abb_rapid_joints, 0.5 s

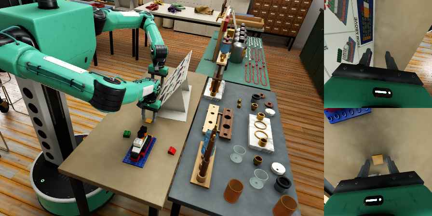R joints 81 -3 -112 87 82 -69 0, 465 135 742, -1 -1 -100, -100 -5 1, 50. L joints 64 75 -83 128 -105 79 -32, 415 346 832, -1 -2 -100, -100 -9 1, 45. Torso joints 603. Base. Camera 824 -684 1475, -27 76 -59, 92 38 8
T_ROB_R: MoveAbsJ [80.7,-3.2,-111.8,86.5,81.5,-68.7,0.1], vmax, fine, tool0;
T_ROB_R: g_MoveTo 50.1;
T_ROB_L: MoveAbsJ [64.3,74.8,-82.8,127.5,-105.1,79.5,-31.5], vmax, fine, tool0;
T_ROB_L: g_MoveTo 45.4;
Set_torso [602.9];
Set_base [0.0,0.0,0.0];

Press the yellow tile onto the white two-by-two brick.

T_ROB_R: MoveAbsJ [79.7,-3.0,-111.9,86.1,80.6,-68.2,0.1], vmax, fine, tool0;
T_ROB_L: MoveAbsJ [64.3,74.8,-82.9,127.5,-105.2,79.4,-31.6], vmax, fine, tool0;
Set_torso [603.8];
Set_base [0.0,-0.1,0.0];
